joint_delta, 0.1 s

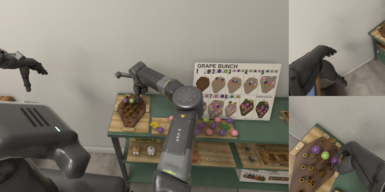R joints 106 17 -107 66 92 -68 46, 614 -83 67, -31 -1 -95, 95 5 -31, 13, tips 15 28 125, 15 68 125, 6 44 66, -10 41 59, -22 40 54. L joints -11 121 37 106 103 -66 36, 466 332 289, 0 0 -100, -100 0 0, 96, tips 15 12 123, 21 -106 124, 4 -106 125, -13 -107 122, -28 -104 102. Torso joints 241. Base. Camera -26 -205 714, 71 10 -70, 11 -99 -2

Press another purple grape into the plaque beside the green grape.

R493499499498495506501487t500507498i501494499m500500500r500500500l500500500 B500500500
